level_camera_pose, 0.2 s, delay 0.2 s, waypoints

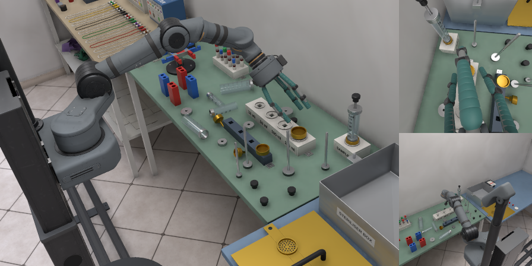R 208 915 1265, 55 72 -43, -28 -33 -90, 78. Base. Camera 1069, -8 60 79, 99 13 0
R552729566555572457472467410078 B500500500

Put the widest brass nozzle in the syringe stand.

R552729566554572457472467410078 B500445501
